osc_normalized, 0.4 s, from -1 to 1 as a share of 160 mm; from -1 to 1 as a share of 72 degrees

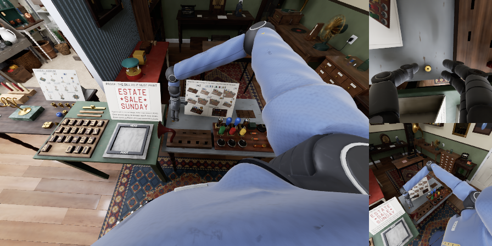R 735 -188 103, -2 0 -100, -85 52 1, 55, tips 0 -40 176, 15 38 178, -15 38 178. Base. Head -20 54. Camera 126 -31 877, 54 -20 -82, -34 -94 0

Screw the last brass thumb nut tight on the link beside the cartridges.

[0.135, 0.153, -0.255, 0.005, 0.001, 0.119, 0.27, 0.000, 0.000, 0.000, 0.000, 0.000, 0.000, 0.000, 0.000, 0.000, 0.000, 0.000, 0.000, 0.000, 0.000]
